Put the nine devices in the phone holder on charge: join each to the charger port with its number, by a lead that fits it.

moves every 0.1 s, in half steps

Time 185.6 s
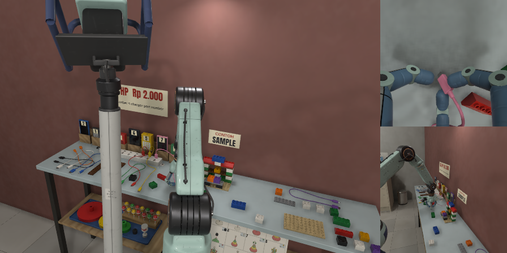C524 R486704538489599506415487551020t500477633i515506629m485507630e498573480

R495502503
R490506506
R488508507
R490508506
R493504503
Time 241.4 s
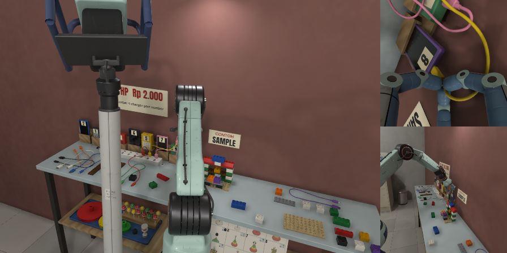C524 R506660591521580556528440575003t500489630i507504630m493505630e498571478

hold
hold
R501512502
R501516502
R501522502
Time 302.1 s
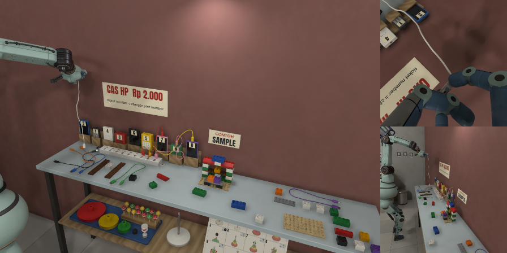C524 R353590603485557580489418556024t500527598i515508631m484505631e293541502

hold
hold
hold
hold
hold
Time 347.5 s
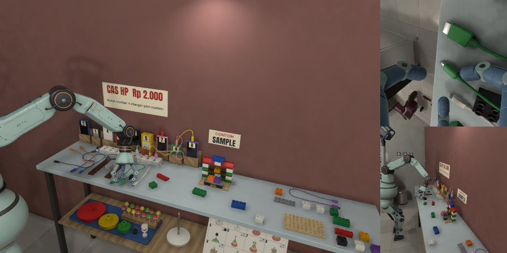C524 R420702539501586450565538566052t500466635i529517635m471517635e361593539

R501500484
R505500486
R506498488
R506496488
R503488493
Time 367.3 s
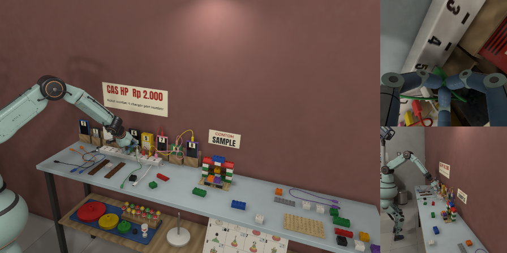C524 R416693612520583552529444578007t500489633i509507632m491507632e350583543

R501520502
R501522502i502498502
R502518503
R505518504i502497502m497498503
R504518505
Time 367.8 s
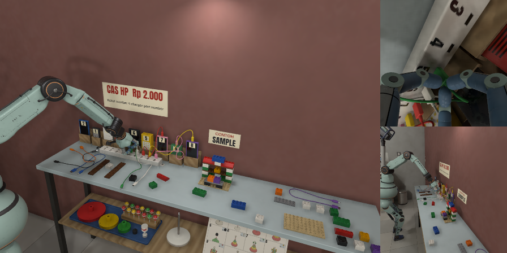C524 R416694612520583553529444577007t500489633i510508632m491507631e351584543

R500520503i502496503m496498504
hold
Rm495498504
Ri503496503m495497504
hold
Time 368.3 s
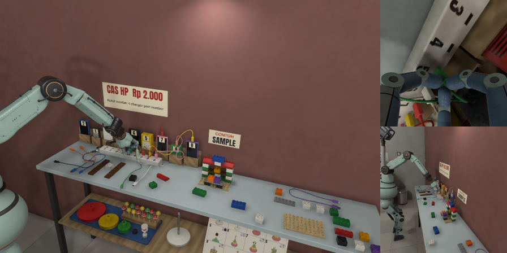C524 R416694612520582553529443577007t500489633i509507632m491507631e351583543

R500518503t500494500i509499503m489501504
R500510503t500490500i514502503m484504504
R500498503i516502503m482504504
R499486498i515503504m485505503
R497474490i502503500m491504501
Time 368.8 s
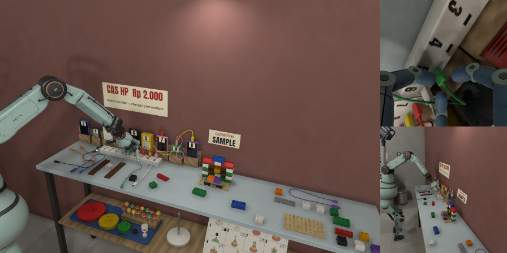C524 R416693612520583552529444578031t500479633i523508634m476509635e350582543

R492476476i496502498m496503500
R488482467i494501498m500502499
R491488474m507500498
Rm508499498
Rm507498498
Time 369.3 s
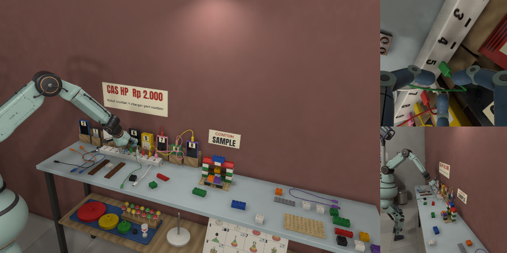C524 R414689606520583552529444578030t500479633i519511633m477512634e348577539

hold
R497500500m502499499
R486492488
R474482477499498498500m501500500
R461478474495484494500
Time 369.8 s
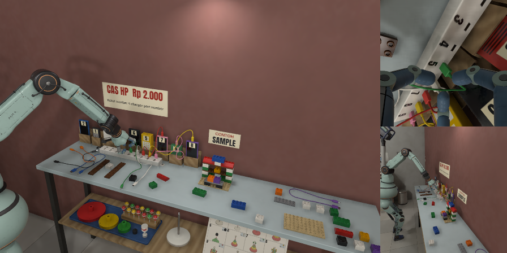C524 R411687604520583552528444578027t500479633i519511633m481511633e346574538

R453478480492466489500
R455482486487456485500
R459486490485454483500
R462490495485452483500
R466490497485452483500
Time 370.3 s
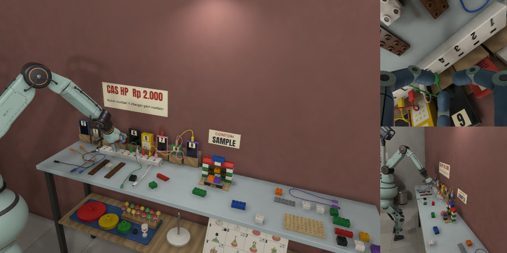C524 R399682600512586550489452587027t500479633i519511633m481511633e340567535

R469492498484452485500
R472492498485452483500
R471492501487452485500
R471492501485452483500
R473494500485454483500
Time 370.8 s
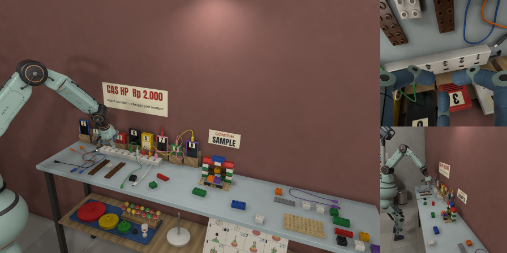C524 R391680600505591542444468576027t500479633i519511633m481511633e336565536

R471494501485454483500
R471494504485452483500
R472494506487454485500
R472494506487454485500
R471494504485452483500
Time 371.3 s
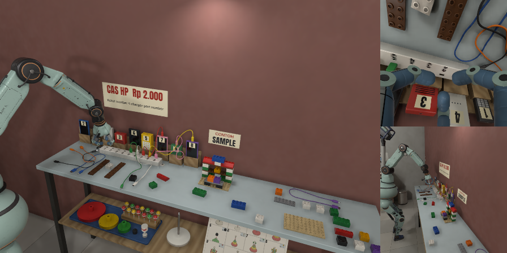C524 R383678601503595531412487547027t500479633i519511633m481511633e331563537

R469494505485452483500
R469494505485452483500
R469494505485454483500
R466494505485454483500
R465496506487454482500
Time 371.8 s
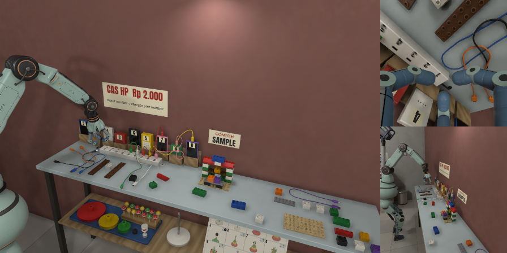C524 R375677602507598521400506503027t500479633i519511633m481511633e325561538

R463496507488452484500
R459496508485452483500
R457498509485454483500
R451500508485454483500
R449500508487458485500
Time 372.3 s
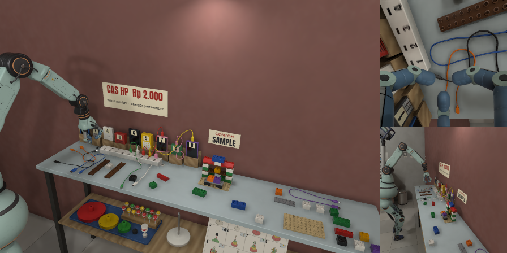C524 R363676603515598513411519459027t500479633i519511633m481511633e317558539

R454504508493472490500
R465510506498488497500
R482508503
R494504499498498501500
hold
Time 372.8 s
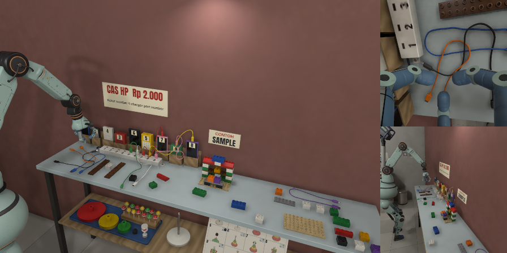C524 R356677604518598512418521446027t500479633i519511633m481511633e314558540

R500500500500500500500
hold
hold
R504504509505538504500
R507508520510576507500
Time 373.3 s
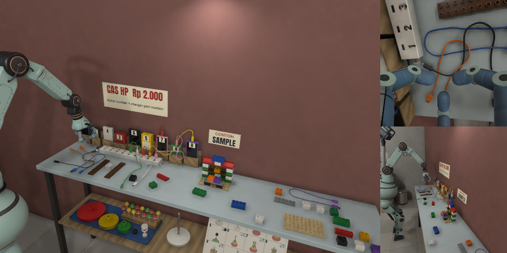C524 R356678605518598511413521455027t500479633i519511633m481511633e314558541

R508510521511590509500
R506510518513590508500
R503510515513594508500
R503508515513596508500
R502508513514596509500
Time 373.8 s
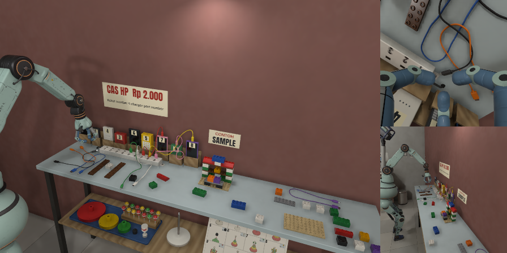C524 R358680610518598506410514541027t500479633i519511633m481511633e316563546

R499508513514596509500
R499510513513598511500
R498512514514598509500
R499510516514598509500
R497510517514598509500
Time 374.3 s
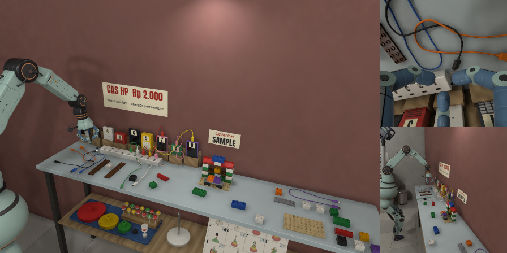C524 R357683613514599504477500597027t500479633i519511633m481511633e318567550

R498512518514598509500
R498516518513598511500
R497516520513598511500
R498520521513594508500
R498524518512578506500
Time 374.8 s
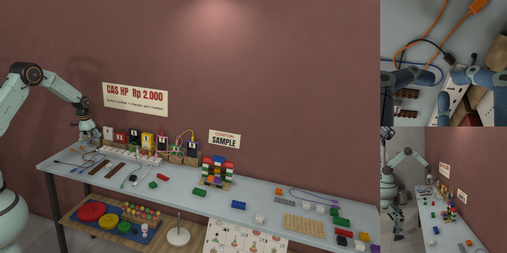C524 R356687619509599504564491577027t500479633i519511633m481511633e320571554

R501526514509558506500
R500516507505532504500
hold
hold
Rt500508502
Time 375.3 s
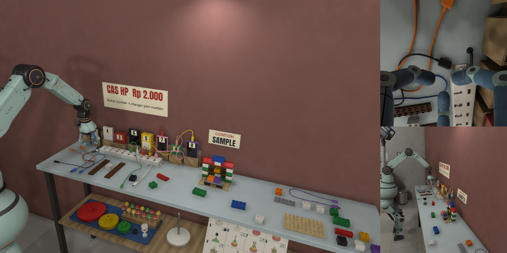C524 R356691621508599506582490556027t500479633i519511633m481511633e321574556

Rt500506506
Rt500512499
Rt500516492
Rt500516492
Rt500515491
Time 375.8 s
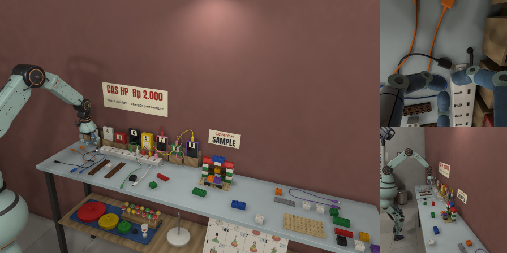C524 R356691621508599506582490556014t500497630i519511633m481511633e321574556

Rt500514489
Rt500514489
Rt500513488
Rt500512487
Rt500511486
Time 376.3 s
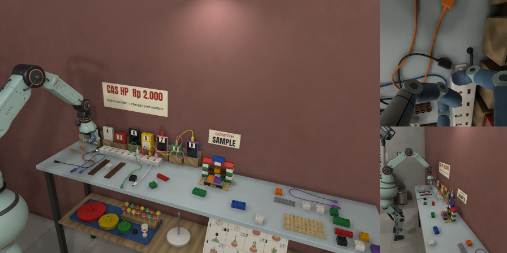C524 R356691621508599506582490556024t500518614i519511633m481511633e321574556

Rt500510487
R500504500t500506490
R497524500500496500500
R496544501500492500500
R496550501499492498500
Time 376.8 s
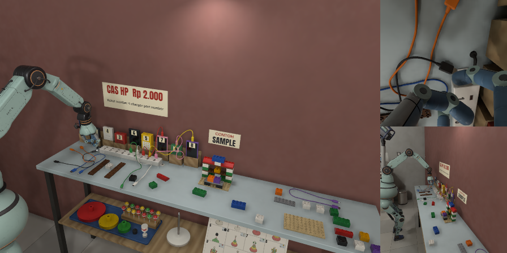C524 R356696621508599506580490559031t500527599i519511633m481511633e321576558

R497548500t500500501
R498540501500498500500
R498532501t500501502
R498524501t500501502
R499518498t500501502
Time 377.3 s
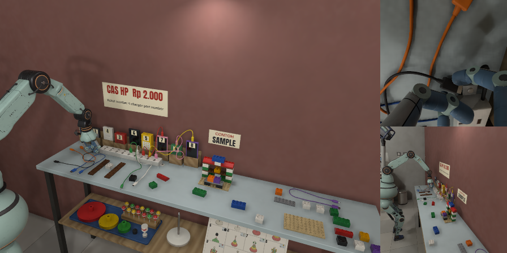C524 R355706621508599506579490560031t500528601i519511633m481511633e323582562

R500510500
hold
R500500500t500500499
hold
hold
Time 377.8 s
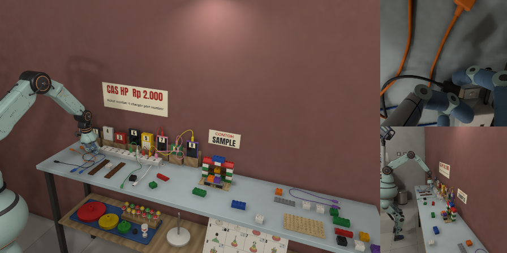C524 R355707621508599506579490560031t500528601i519511633m481511633e323582562

hold
Rt500500502i498499501m502499501
Rt500500501i496498501m504498501
Rt500500501i493496497m507496496
Ri493496495m507496495
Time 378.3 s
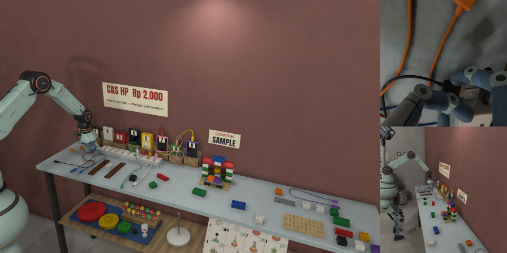C524 R355707621508599506579490560027t500528602i515509633m485509633e323582562

Rt500500499i493496495m507496495
Ri493496495m507496495
Ri493496494m507496494
Rm507497494
Rt500499499
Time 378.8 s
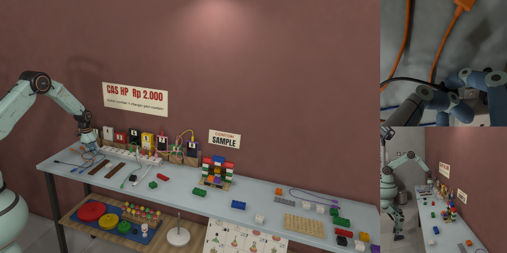C524 R355707621508599506579490560018t500528601i511504628m489504628e323582562

Rt500497501i493500496
Rt500496503m507499496
Rt500496503
hold
hold
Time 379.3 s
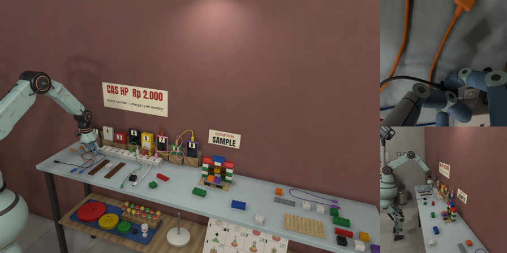C524 R355707621508599506579490560016t500525601i511504628m490504628e323582562

R497486500
R491470501500494500500
R480466502500472500500
R468472501500448500500
R467478502500434500500t500504492
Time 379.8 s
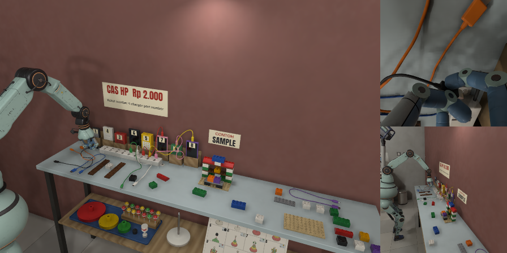C524 R351701621507599508565489575016t500524601i511504629m490504628e320577560

R468486501500430500500t500504491i494499496
R471494501500430500500t500505490
R473496500500428500500t500500498
R474498499500428500500t500499504
R474500499498426501500t500498506
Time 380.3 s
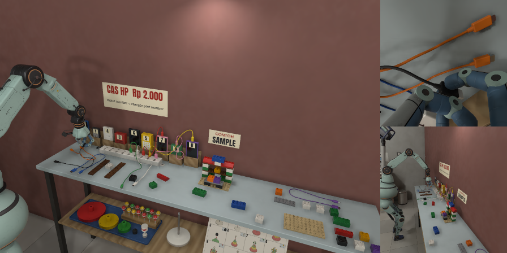C524 R343699621501599511505489599018t500528593i511504629m490504628e318574558

R475502496497426500500
R476502495500428500500
R475502493500430500500
R477502492500430500500
R476504490500430500500
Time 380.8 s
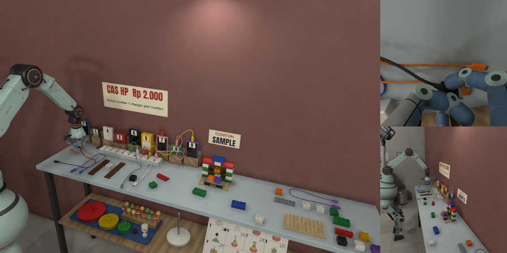C524 R336699620494599509442490581017t500527598i511504629m490504628e317574558

R473506487500428500500
R472510481499426498500
R471514477499432498500
R472520476500454500500
R477524475498476501500
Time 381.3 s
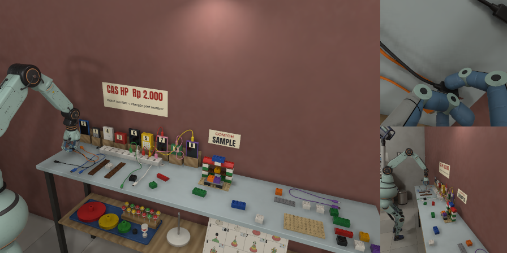C524 R329702614491599504406490534017t500527598i511504629m490504628e315574559

R487526482
R496524491
R499514496
hold
hold
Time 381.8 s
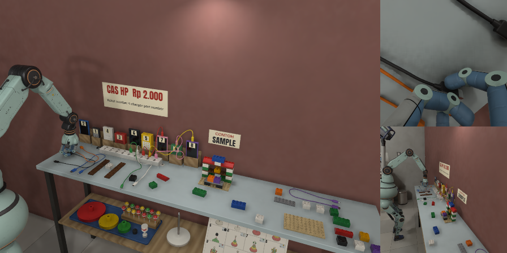C524 R327707611490599503405490530017t500527598i511504629m490504628e315575560

Rt500500499i507504505m493504505
Ri505503501m495503501
Ri506506505m494505505
Rt500500501i507506505m493505505
Ri507505504m493505504
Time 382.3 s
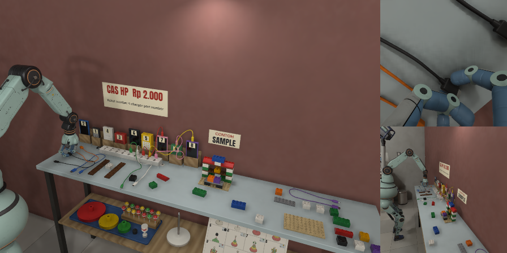C524 R327707611490599503405490530029t500527597i519510634m482509633e315575560

Rt500500502i508504504m492505504
Ri506503503m495503503
Rt500501502i506503503
Rt500501502i506504503m498501502
Rt500501503m498501503
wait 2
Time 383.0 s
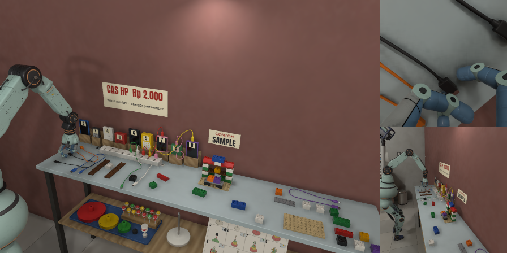C524 R327706611490599503405490530040t500528602i525514637m477513637e315575560

R498488504i501501503m497502503
R497470510500502500500i499500502m496503503
R494456522502510499500i497498501m498502502
R491452531500522500500i496498502m501500502
R489456540500532500500i496498502m503498502
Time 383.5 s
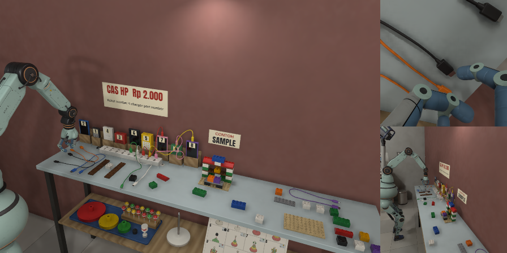C524 R326698616491599504408490538042t500528602i525514640m474515641e312572557

R490466541500536500500
R489472543500532500500i499500502m502499502
R488478538501524502500i501501502m500500502
R493486525501514502500m499501502
Ri502501502m498501502
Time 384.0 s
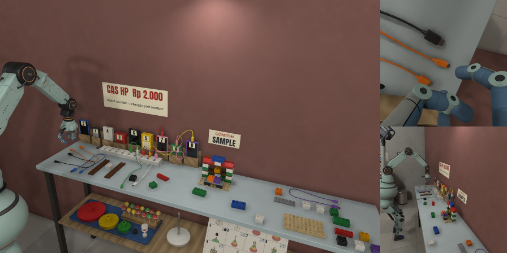C524 R323691626492599506420490560039t500528602i524514643m476514644e310572558

Ri502501502m498502502
Ri502501502m498501502
Ri496498501m504498501
Ri496498501m504498501
Ri496498501m504498501
Ri496498501m504498501
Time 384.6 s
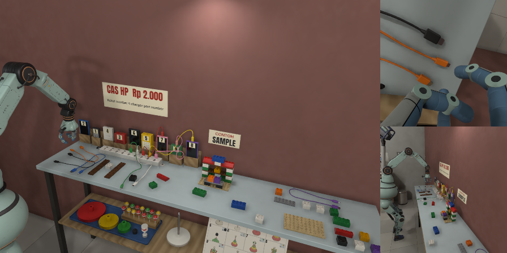C524 R323691626492599506421490560038t500528602i522513646m477513646e310572558

Ri496498501m505497500
Ri497498501
hold
Ri499499500
hold
hold
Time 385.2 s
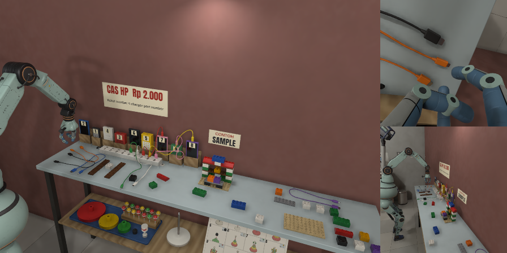C524 R323691626492599506421490560031t500528602i519511647m482511646e310572558

R505518496498496497500
R508536494496492495500
R506542495498492497500
R506536498498496497500
R505530496499498498500
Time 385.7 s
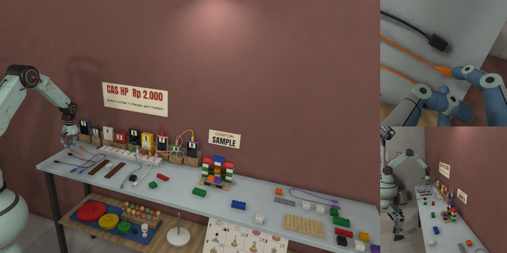C524 R325699625494600504418493556031t500528602i518511647m482511646e311576562

R502526499
R502520499
R500514500
R500508500
hold
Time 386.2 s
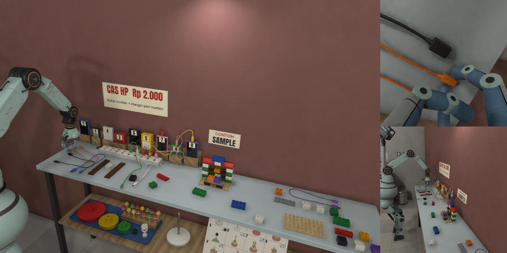C524 R325704625494600504417493556031t500528602i518511647m482511646e312579563

hold
hold
Ri496498501m504498501
hold
Ri496498501m504497501
Ri496497500m505497499
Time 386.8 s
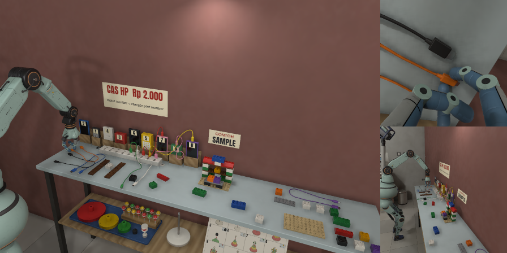C524 R325703625494600504417493556026t500528602i515509648m485509648e312579563

Ri496497500m506496499
Ri495497499m506496498
Ri494496499m506496498
Rm508497497
Ri495498499
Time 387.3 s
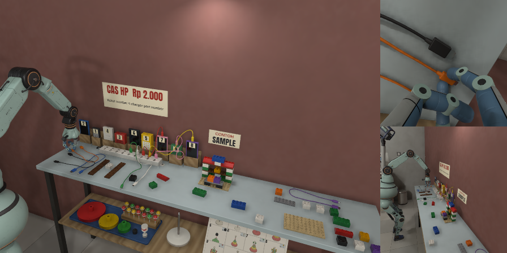C524 R325703625494600504417493556020t500528602i513507649m489504647e312579563

Rm507499498
Rm506500498
Rt500500499i495498498
hold
R500496500t500500501
R500486500t500500501m505500498
R500476500t500499498
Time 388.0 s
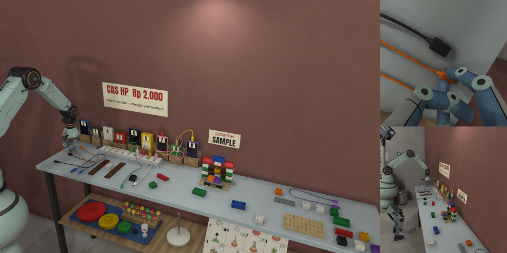C524 R325702625494600504417493556019t500528602i512505648m491505647e312578563

R500472500
R500482500
hold
hold
hold
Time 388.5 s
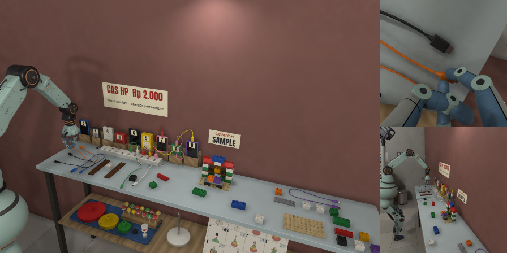C524 R325698625494600504417493556018t500527600i512505648m491505647e311576561

R496486491
R489474481500498500500
R475472469500488500500
R466480463500478500500
R462488461500470500500
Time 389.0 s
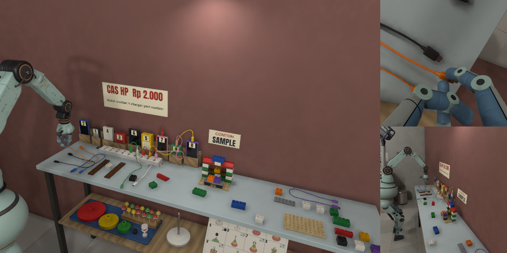C524 R319693617494600504411493546018t500527600i512505648m491505647e308569556

R462496461500466500500
R467502462497464500500
R470506462497462500500
R475510462500464500500
R477514458500464500500
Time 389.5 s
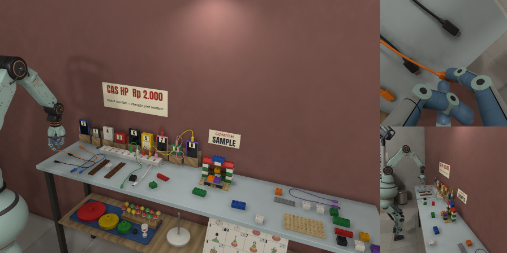C524 R311694607494600501401493514018t500527600i512505648m491505647e304564552

R477520455498464501500
R479526454498468501500
R483526460500478500500
R487526468500486500500
R492526479
